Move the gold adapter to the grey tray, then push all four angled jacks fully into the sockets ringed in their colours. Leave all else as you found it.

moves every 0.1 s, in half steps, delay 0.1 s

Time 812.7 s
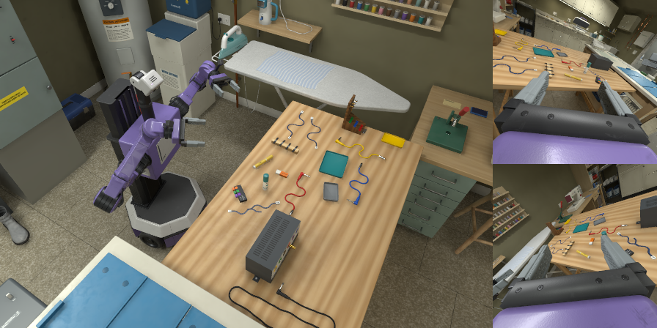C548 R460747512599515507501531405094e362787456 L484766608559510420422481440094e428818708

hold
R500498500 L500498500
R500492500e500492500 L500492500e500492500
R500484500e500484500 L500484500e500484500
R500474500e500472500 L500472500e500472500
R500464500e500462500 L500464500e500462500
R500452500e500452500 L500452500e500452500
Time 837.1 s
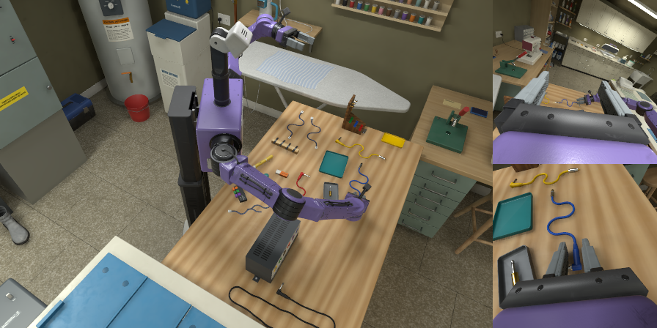C548 R629812478541557571587500450028e538738415 L569685581582510443446481418094e483738658

hold
R500502500500500500472
R500500500
hold
hold
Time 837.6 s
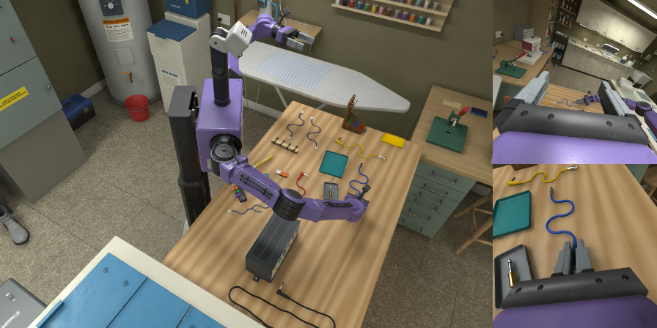C548 R629813478541557571586500450011e538739415 L569685581582510443446481418094e483738658

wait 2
R497464490
R491432475502500502500
R480416440505498506500
R466424405509494511500
R453446376512492517500e444488446
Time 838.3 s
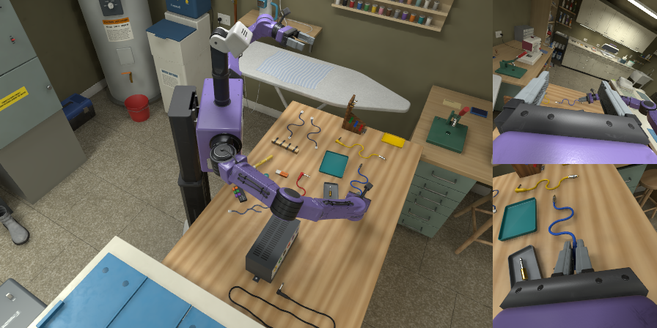C548 R628804473540557571586502450011e536734412 L569685581582510443446481418094e483738658

R445464359512490519500e447498451
R434478354508488521500e443498456
R423486355500488520500e443494458
R409490361488490517500
R399494366476492517500
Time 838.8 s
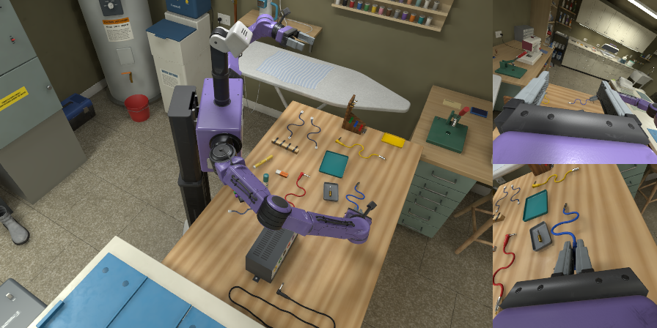C548 R616798446529558576588514456011e525732403 L569685581582510443446481418094e483738658

R388496371461496514500
R377500382451500513500
R362504410443502512500
R353508445441504510500
R359510479447506508500
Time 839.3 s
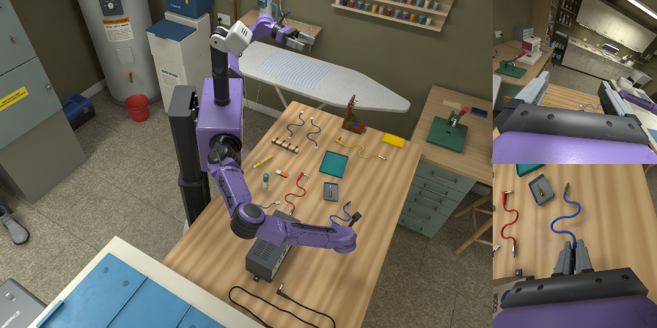C548 R593797424522579557588509453011e504728393 L569685581582510443446481418094e483737658

R375510501458506504500e358604491
R403510514472504503500
R429510515484504502500
R457508513
hold
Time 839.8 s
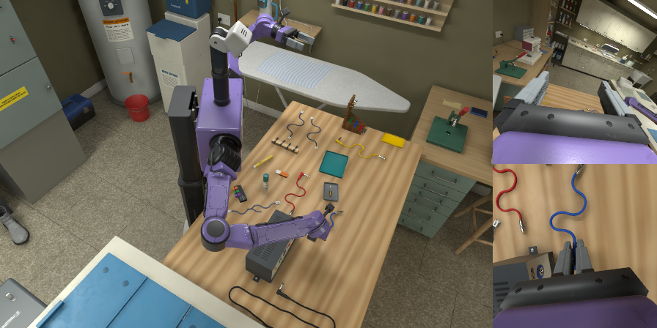C548 R572799424521590537586501449011e478744390 L569685581582510443446481418094e483738658

hold
hold
hold
hold
hold
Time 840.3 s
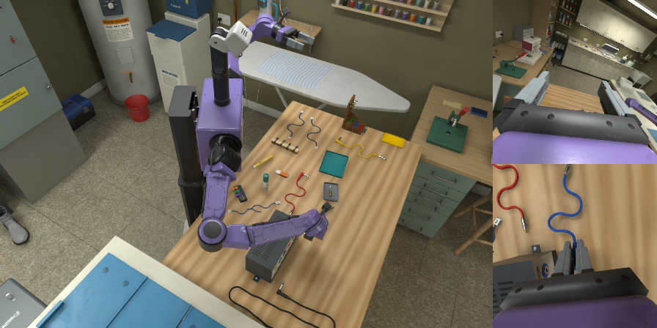C548 R570800425521591537586500449011e475746390 L569685581582510443446481418094e483738658

hold
hold
hold
hold
hold
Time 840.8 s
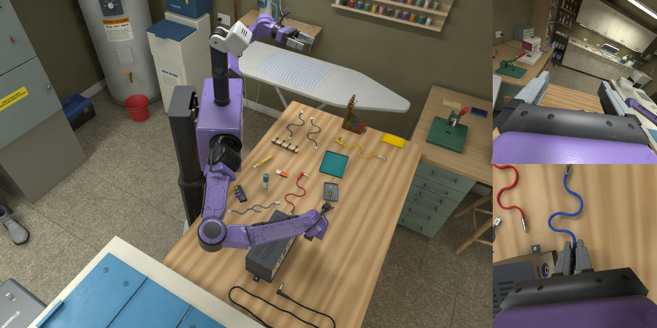C548 R570800425521591537586500449011e475746391 L569685581582510443446481418094e483738658

R490500503
R483502508
R475502513
R473500515500500498500
R472500517498506496500
R472500517495512494500
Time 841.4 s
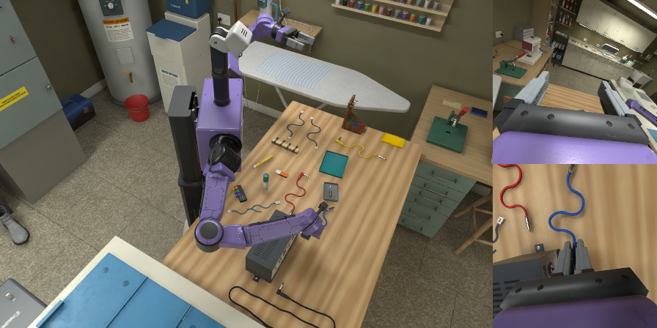C548 R566800427522590536586500449011e471749392 L569685581582510443446481418094e483738658

R473500515495514492500
R475500515497514494500
R477500512500510496500
R483498510
R487498507500504500500
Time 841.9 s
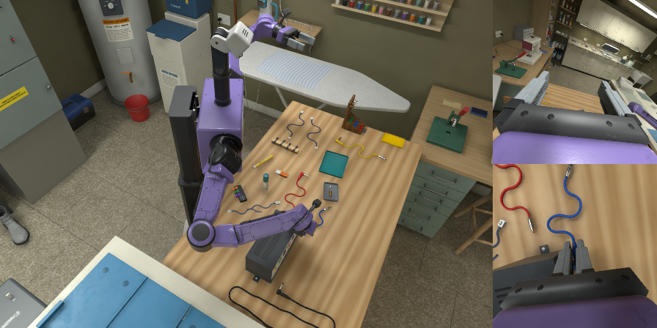C548 R563800429528590533582495443012e465752394 L569685581582510444446481418094e483738658

hold
hold
hold
R494500503503492506510
R496498500505484512505
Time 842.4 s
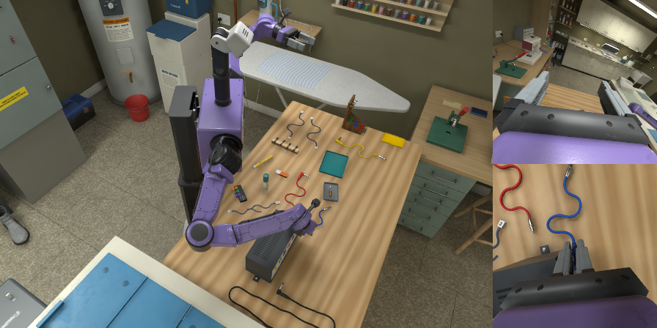C548 R563800429529590532582494443012e464752394 L570686581582510444446481418094e483738658

R492484497505484512500
R491468487
R492456481502496502500e496506502
R492454479
R494462483
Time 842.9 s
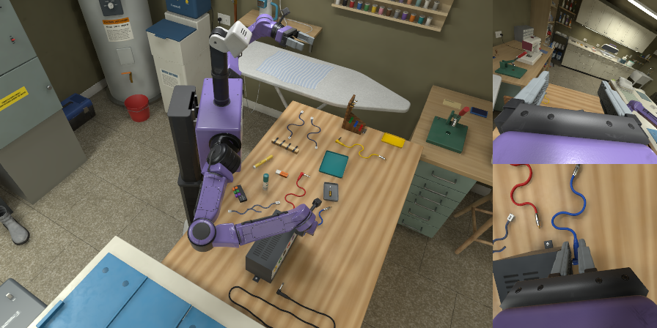C548 R561797428522591536586500449017e467750393 L568685581582510443446481418094e483738658

R503474486
R526486479 L498500502
R547496467 L500500500
R541508468
R521520472
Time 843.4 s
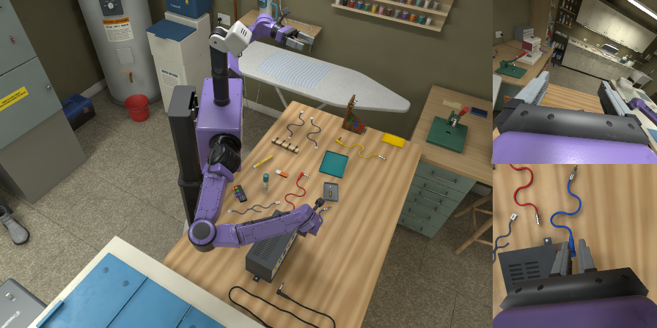C548 R565791423521591537586500449017e471748391 L568685581582510443446481418094e483738658

R502528478
R490532481
R486532481
R484532484
R479524494
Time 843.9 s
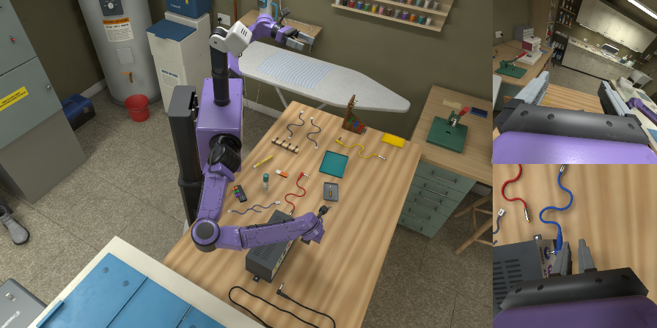C548 R566796419521590537586500449017e470749392 L568685581582510443446481418094e483738658

R470514505
R465504516
R462502520
R464502520e473520513
hold
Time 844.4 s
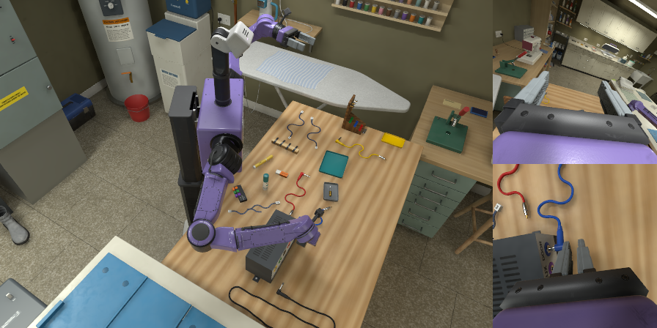C548 R562799419523590536586499448014e464752394 L570686581582510444446481418094e483737658

R481502510500498502500
hold
hold
hold
R509472493
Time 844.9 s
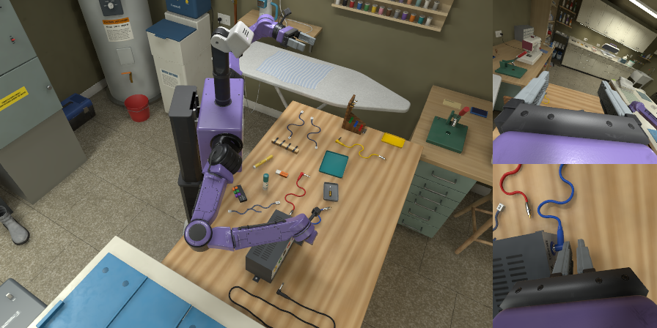C548 R561799420523590536585499448013e463754395 L570686581582510444446481418094e483737658

R533440485502494502508
R543400504510490495500
R538382538519484488539
R524400592530476481500
R512426637542470478500e512508499
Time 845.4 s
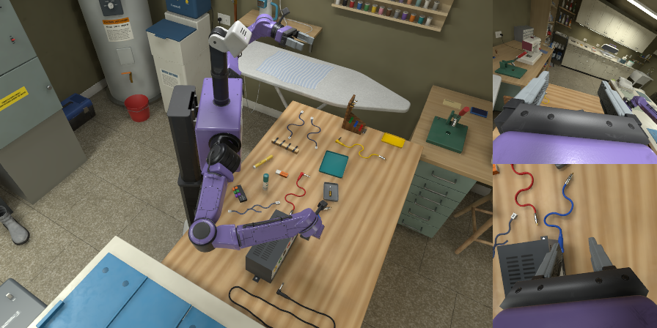C548 R566783423524586544589499454060e470748392 L569685581582510443446481418094e483737658

R500452669550470475500e506518503 L500500502
R493466682554474476500e504522504
R491476686554482480500e510516503
R491484684551490485500e516510500 L500500500
R497496681543502491500e530492495
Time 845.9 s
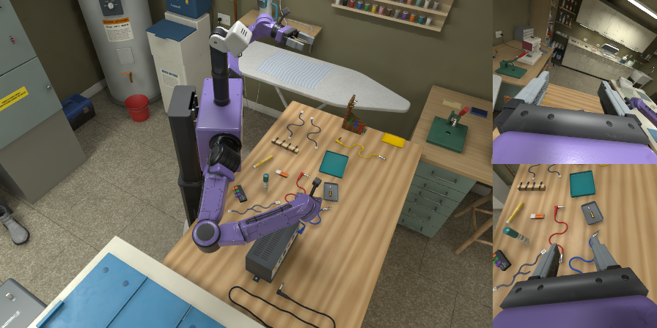C548 R566777454526566571595498468060e472751392 L568685581582510443446481418094e483738658

R504508677534512496500
R517526665522520500500
R530544650510524501500
R529556622500522500500e656342512
R520558594496518500500
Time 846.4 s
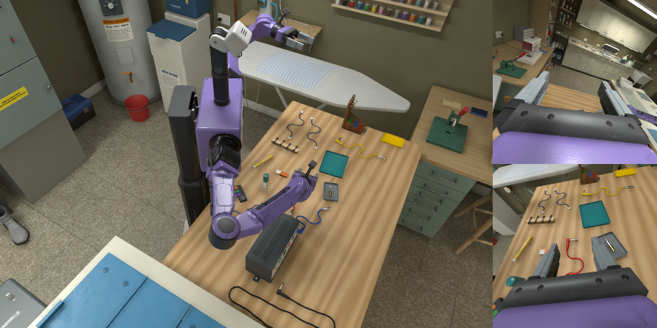C548 R570780486533552578591502460060e485739389 L568685581582510444446481418094e483738658

R508554578496514500500
R501550564496512500500e655326615
R498552557494510501500e648338641
R491564551492510499500e637382657
R483572550492510499500e622434644
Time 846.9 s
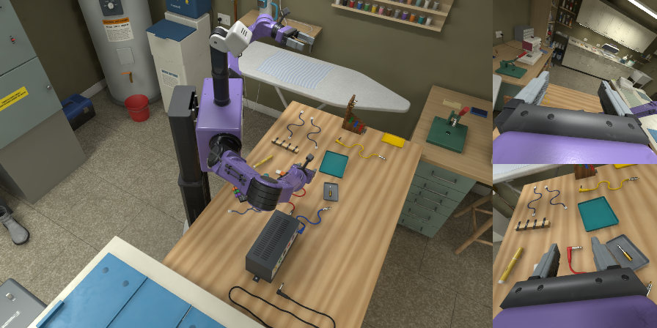C548 R571791501539555573588502452060e516707403 L569685581582510444446481418094e483737658

R474570539e596478611
R473556527e566504574
R479536514e538510540
Re518508518
hold
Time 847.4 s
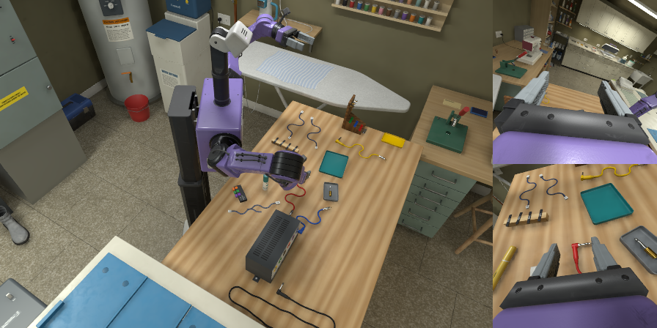C548 R567802508542557570586500448060e534700424 L569685581582510444446481418094e483738658

L500500500
hold
hold
R505518510500498500477
R508534521500496500468
R511548525
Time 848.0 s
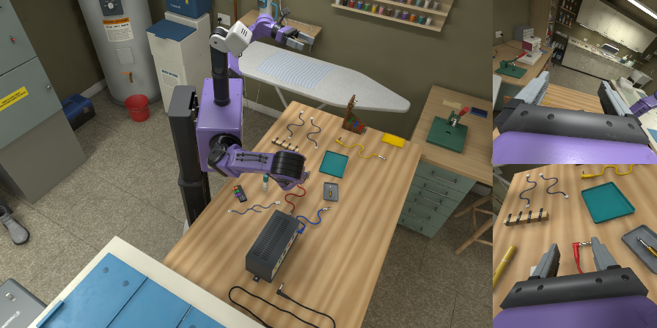C548 R567803508542557570586500449060e536701425 L569685581582510443446481418094e483738658

R508552523
R505546514e530540521
R501538506e522532514
R498524502e513520509
Re506512503
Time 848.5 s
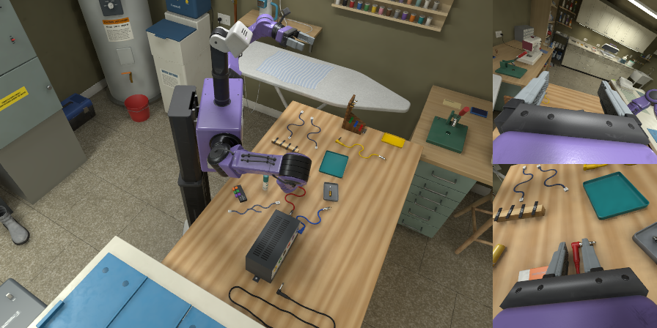C548 R569812512541557571587500450028e542709429 L569685581582510443446481418094e483738658

hold
R500502500500500500472
hold
hold
hold
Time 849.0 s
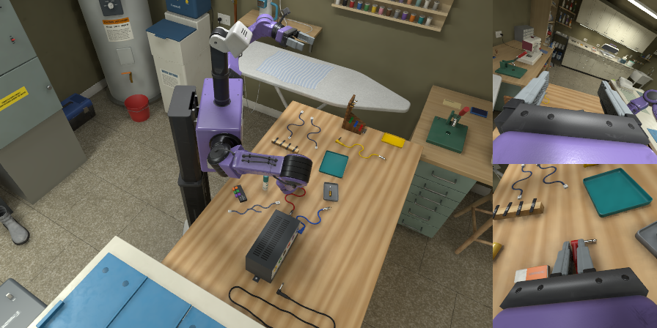C548 R569813512541557571587500450011e543710429 L569685581582510443446481418094e483738658

hold
hold
R508452495e474460487
R517404488e445424470
R527362473e405406438
R532348460500498498500e378422410
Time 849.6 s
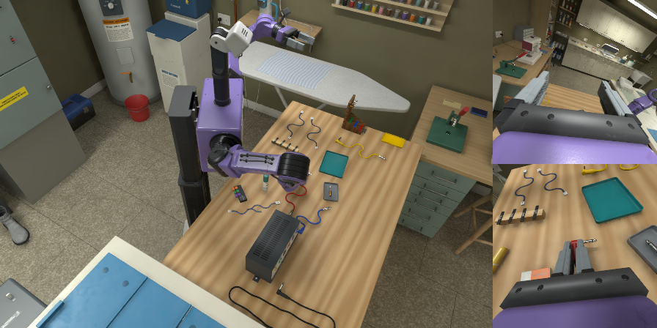C548 R570805511541557571587500450011e540706428 L569685581582510443446481418094e483738658

R534346444491488489500e355464380
R531352430479474476500
R520366422468462465500
R505382415461452458500e359596378
R493398414457448452500e377614402
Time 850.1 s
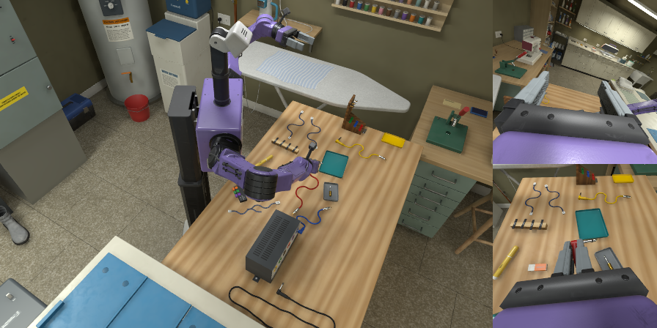C548 R576777499539560570591484463011e513699406 L569685581582510443446481418094e483738658

R481412416457444452500e395634422
R473426416455442452500e418642444
R467436417455440454500e434634461
R463448415455438454500
R461456414455438456500
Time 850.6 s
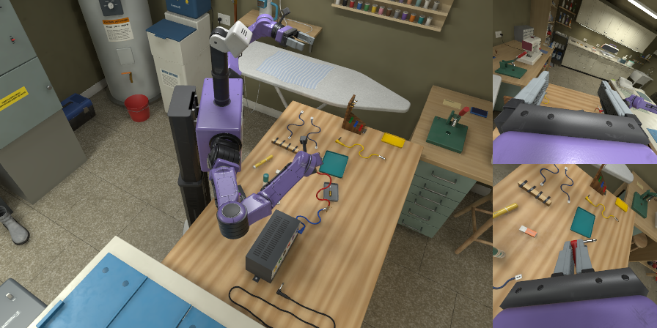C548 R571761484534568565587450507011e493724391 L569685581582510443446481418094e483738658

R461464416455436458500
R463472417456434460500
R469478417456432462500e476528499
R473486416456430464500
R479490414456430468500
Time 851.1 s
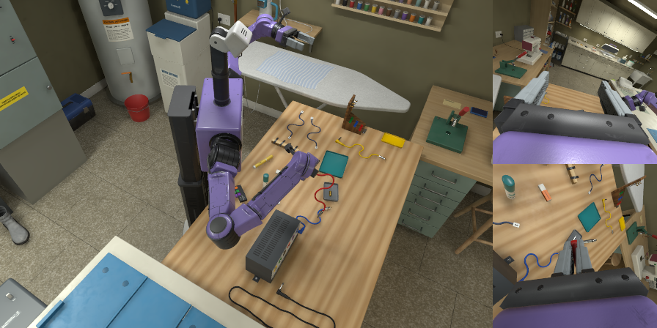C548 R564754468527577557557439555011e485738389 L569685581582510443446481418094e483738658

R485494411457428470500
R491496410457428472500
R494498408459426474500
R498502404459426476500
R500506401458424480500
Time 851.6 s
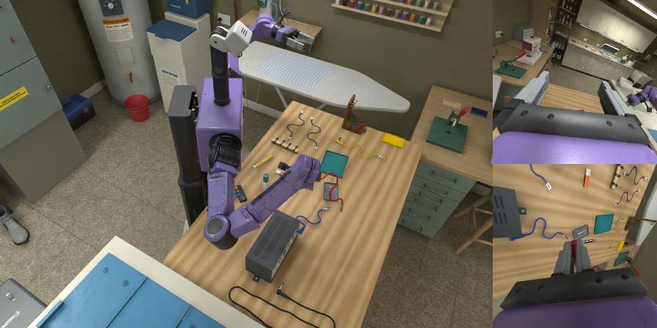C548 R561753451519587545510452587011e483740389 L569685581582510443446481418094e483737658

R502510399458424482500
R503514395458422486500
R505522391459422488500
R504530387459422492500
R504542383457422496500
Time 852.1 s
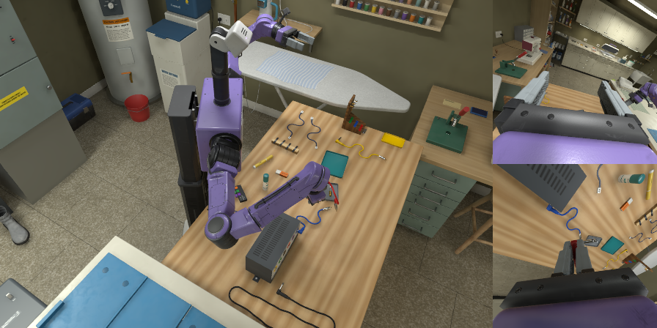C548 R562756431510595528459478589011e484738389 L569685581582510443446481418094e483737658

R503556379458422498500
R503578377458424502500
R503600377462430506500
R501624391471446507500
R495640414479464506500e472544505
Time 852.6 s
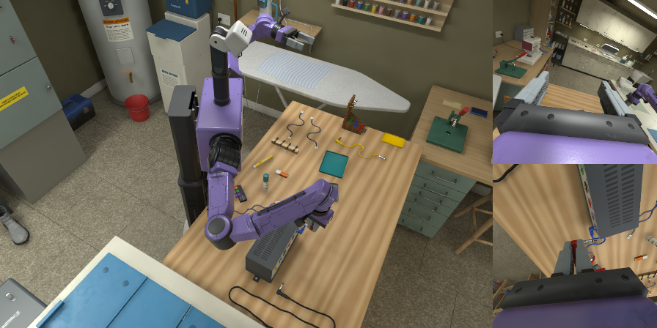C548 R562769408501600505421498561011e484740389 L569685581582510443446481418094e483737658

R485632449488480503500
R476612480
R468584503
R465558516
R473534515
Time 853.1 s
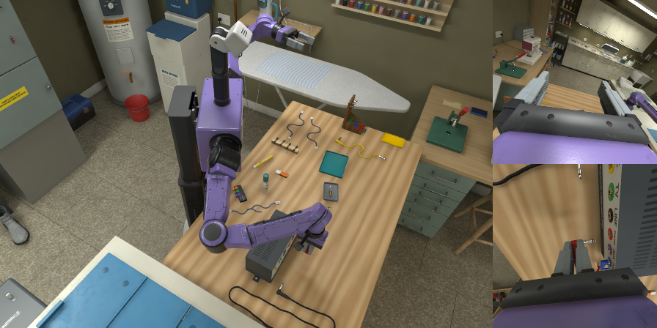C548 R559791400499600498414500551011e478749391 L569685581582510443446481418094e483738658

hold
R492506503
hold
hold
hold
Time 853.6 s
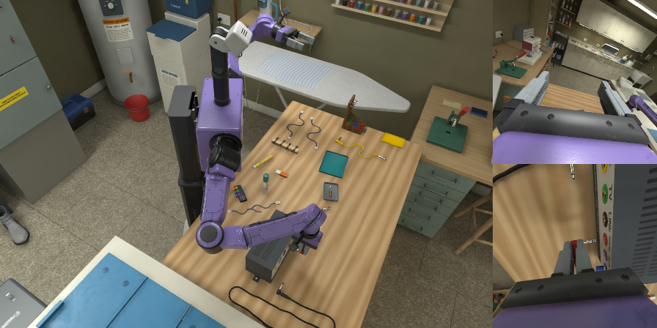C548 R556794402499600498414500551011e474753392 L569685581582510443446481418094e483738658

R495500507
R487502511500498500500
R481502514
R477500514
R472500517503504506500
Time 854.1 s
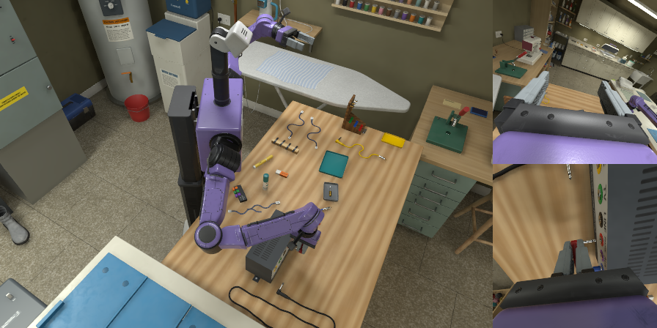C548 R554794403499600498414500551011e473754393 L569685581582510443446481418094e483738658

R470500519505506510500
R470502519507508511500
R472500517507508511500
R472500519507508511500
R470500519
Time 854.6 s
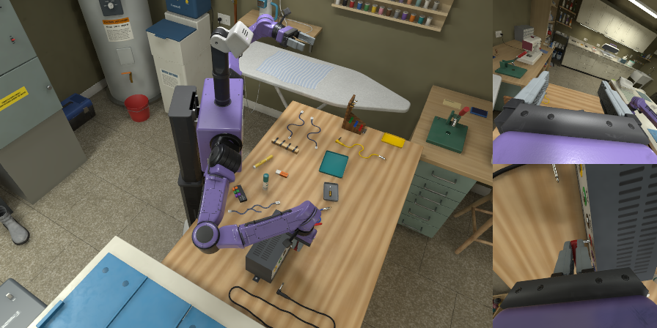C548 R550794406496600500416496554011e471754393 L569686581582510444446481418094e483738658

hold
R479502512
L494498503
hold
R489502507
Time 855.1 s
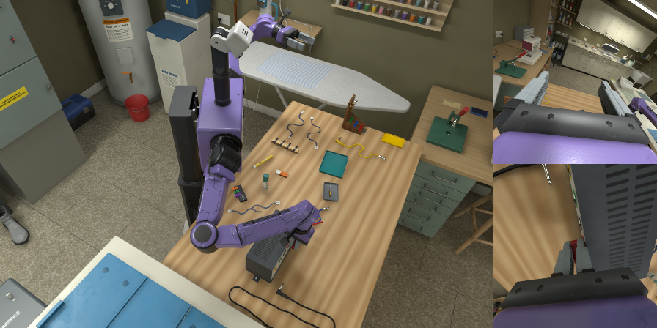C548 R548794407494600502417494555012e469754393 L569685581582510444446481418094e483738658

hold
R491502507502500504510
R496502502498494496505e496514504
R500500498495488490500
R495492486493488489500
R491482475
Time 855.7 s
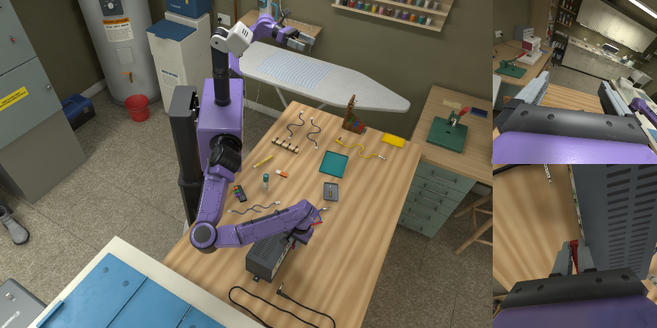C548 R548794408496600500416497553016e468756394 L569685581582510443446481418094e483738658

R491482473
R500488478500500500500
R526494475
R547498471 L500500502
R546512477
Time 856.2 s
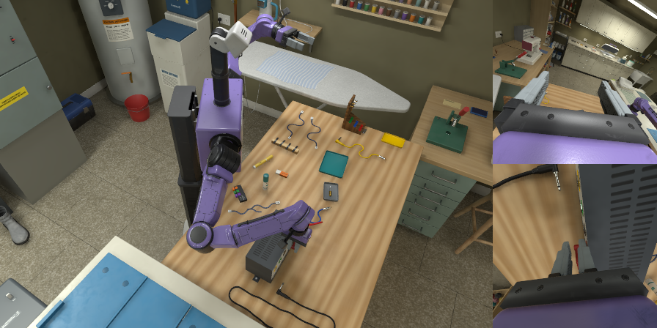C548 R547792403499600498414500551017e467757395 L569685581582510443446481418094e483738658

R531526487e522498496
R514536499e506514503
R503538508
R491530513
R482516516
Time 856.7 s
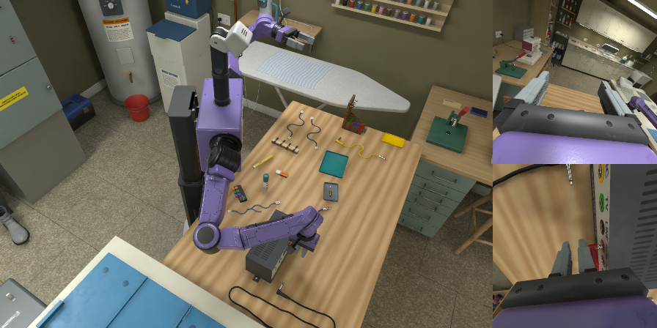C548 R553796401499600498414500551017e472756394 L569685581582510443446481418094e483738658

R476506517
R472502517
R474502517
R477502514
hold
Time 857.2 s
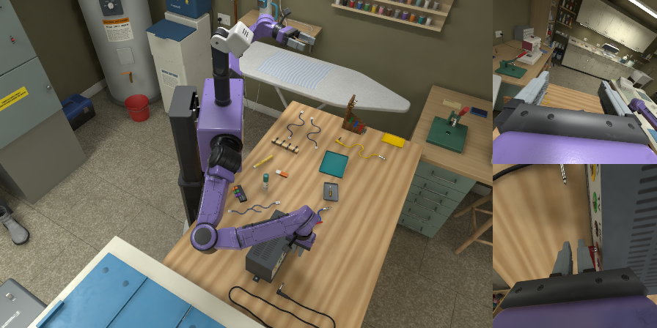C548 R551798403500600498414501551014e468759395 L569685581582510444446481418094e483738658

R485502510
hold
hold
R510478497502502504500
R530452483503508506540
R535418472505530510540
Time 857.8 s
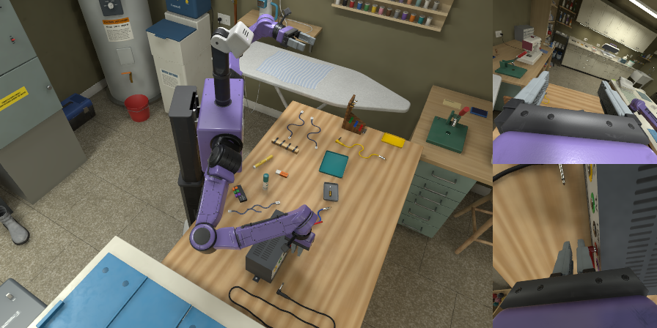C548 R551798403501600498414502552015e468759395 L570685581582510444446481418094e483738658

R530400465508552515540
R508410457508568519511
R490432445506578521500
R477460434504580524500
R470480429503582526500
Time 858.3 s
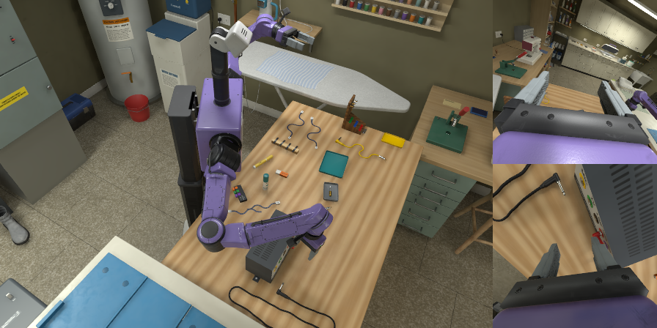C548 R554783395491600503436492576060e477745390 L569685581582510443446481418094e483738658

R468496429501580526500
R467508431497580528500
R465518431495580529500
R465528431493580531500
R465538431491578531500
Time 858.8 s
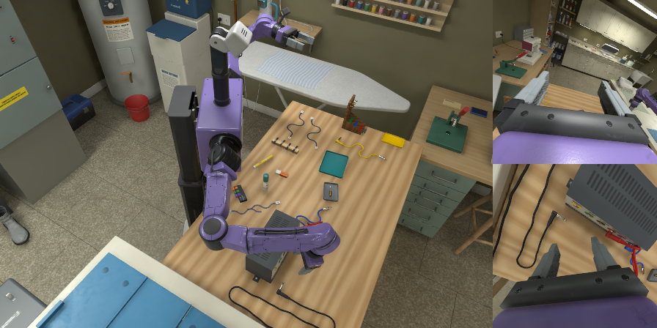C548 R548781382478597512487485598060e479740390 L569685581582510443446481418094e483738658

R467550433489578533500
R465566439485574534500
R466580447485568532500
R470584463488550523500
R478576480492530515500
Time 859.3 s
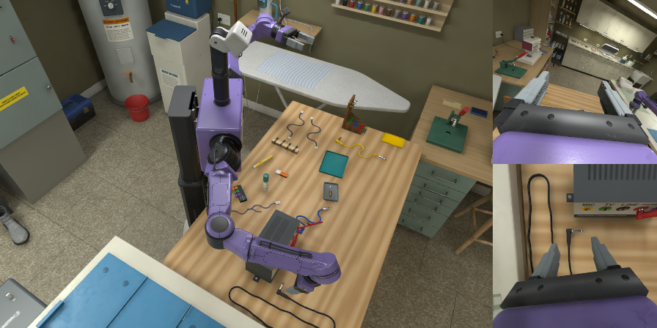C548 R542792369465591521540494591060e483738389 L569685581582510443446481418094e483738658

R485552492
hold
hold
hold
hold
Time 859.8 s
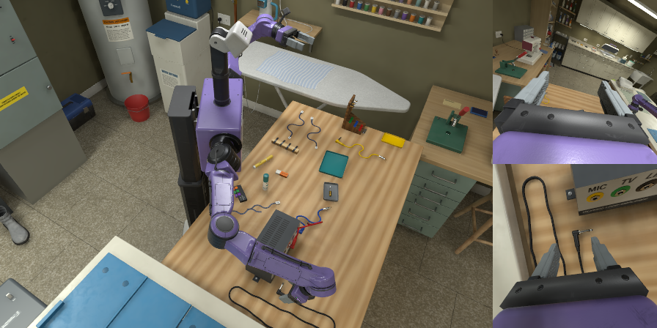C548 R538802367462590523552501585060e484737389 L569685581582510443446481418094e483738658

hold
R496522502500500498478
R491544507502500498468
R487558507
R489560507
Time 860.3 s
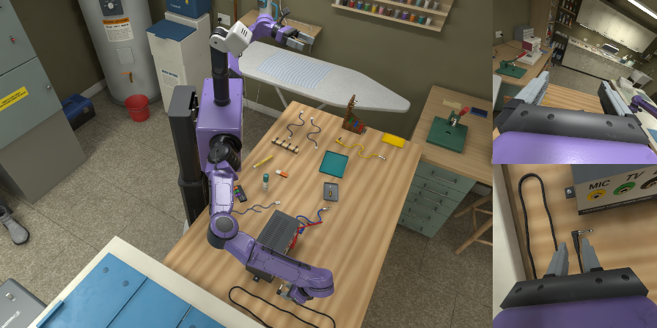C548 R538806368463590523552500585028e484738389 L569685581582510443446481418094e483738658

R492552505
R496542502
R500526500
hold
hold
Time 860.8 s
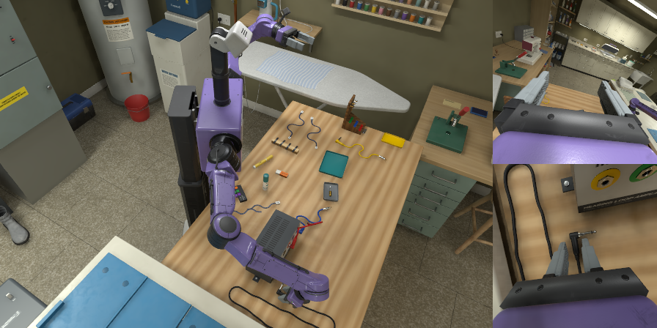C548 R537815368463590523552499585028e485738389 L569685581582510443446481418094e483738658

R500502500500500500472
hold
hold
hold
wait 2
R502464504502496498500
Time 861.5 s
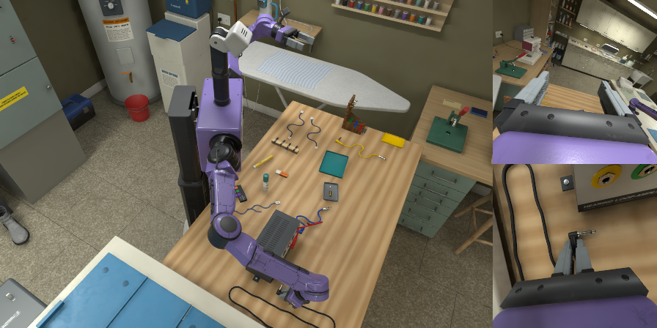C548 R537815368463590523552500585011e485738389 L569685581582510443446481418094e483738658

R505430508503490494500
R512404515510472483500
R518400522515454472500
R523410526518438464500
R525420530520430460500
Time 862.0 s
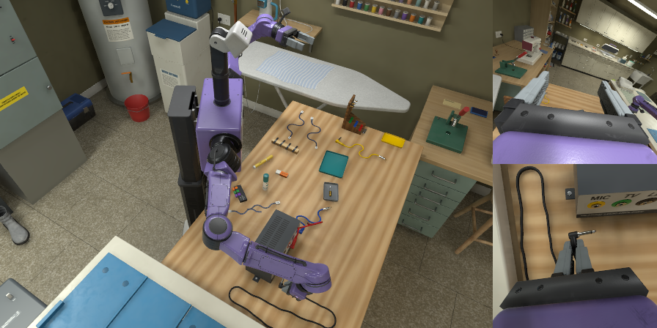C548 R539801371469592523538490592011e480740389 L569685581582510443446481418094e483738658

R527430529518428460500
R530436533516426458500e477530506
R530444535514426458500
R532450539510424459500
R537460544508424459500
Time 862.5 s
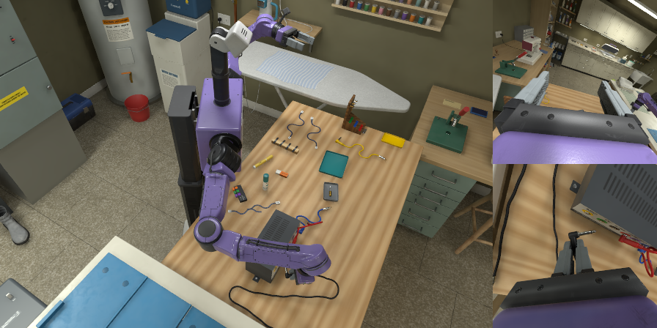C548 R544788377485596521485476596011e474745391 L569685581582510443446481418094e483737658

R541470548506424459500
R544490554502424460500
R544510558500424460500
R541534562496426460500
R535548567496428462500e489578525
